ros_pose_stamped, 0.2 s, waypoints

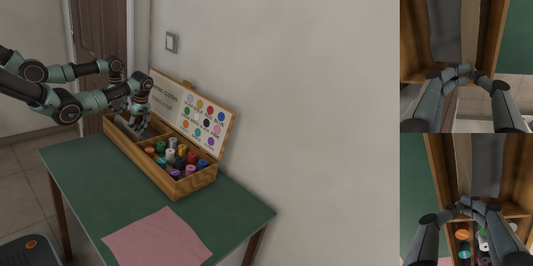R 628 -110 125, 3 8 -100, 100 -2 3, 0, tips 0 -13 144, 12 -3 144, -12 -1 145. L 631 93 125, 3 -8 -100, -100 1 -3, 0, tips 0 11 146, 12 -1 140, -12 -2 141. Base. Camera 81 -999 736, 63 60 -50, 73 -67 13
right_pose: {position: {x: 0.6281, y: -0.1096, z: 0.1248}, orientation: {x: -0.712, y: -0.701, z: -0.039, w: 0.019}}
right_gripper: {position: 0.0000}
right_thumb: {thumb_x: 0.0000, thumb_y: -0.0127, thumb_z: 0.1435}
right_index: {index_x: 0.0115, index_y: -0.0026, index_z: 0.1444}
right_middle: {middle_x: -0.0115, middle_y: -0.0006, middle_z: 0.1449}
left_pose: {position: {x: 0.6312, y: 0.0931, z: 0.1247}, orientation: {x: 0.701, y: -0.712, z: 0.040, w: 0.019}}
left_gripper: {position: 0.0000}
left_thumb: {thumb_x: 0.0000, thumb_y: 0.0108, thumb_z: 0.1459}
left_index: {index_x: 0.0115, index_y: -0.0011, index_z: 0.1405}
left_middle: {middle_x: -0.0115, middle_y: -0.0018, middle_z: 0.1409}
base: {forward: 0.0000, left: 0.0000, turn_left: 0.000}

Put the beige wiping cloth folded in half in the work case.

right_pose: {position: {x: 0.6415, y: -0.1100, z: 0.1169}, orientation: {x: -0.711, y: -0.701, z: -0.052, w: 0.001}}
right_thumb: {thumb_x: 0.0000, thumb_y: -0.0017, thumb_z: 0.1385}
right_index: {index_x: 0.0115, index_y: -0.0100, index_z: 0.1400}
right_middle: {middle_x: -0.0115, middle_y: -0.0088, middle_z: 0.1402}
left_pose: {position: {x: 0.6448, y: 0.0928, z: 0.1171}, orientation: {x: 0.700, y: -0.712, z: 0.053, w: 0.002}}
left_thumb: {thumb_x: 0.0000, thumb_y: 0.0051, thumb_z: 0.1438}
left_index: {index_x: 0.0115, index_y: 0.0038, index_z: 0.1385}
left_middle: {middle_x: -0.0115, middle_y: 0.0037, middle_z: 0.1377}
base: {forward: -0.0001, left: -0.0001, turn_left: 0.000}
